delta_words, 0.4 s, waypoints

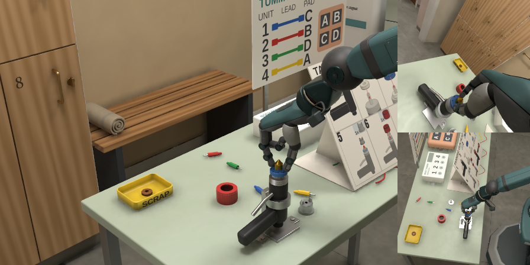R 129 543 960, 0 100 0, -81 0 59, 9, tips 16 29 125, 16 62 126, 6 44 73. Camera 704, -2 44 90, 100 5 0

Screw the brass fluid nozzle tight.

R close 9t500510498i501488498m500500499
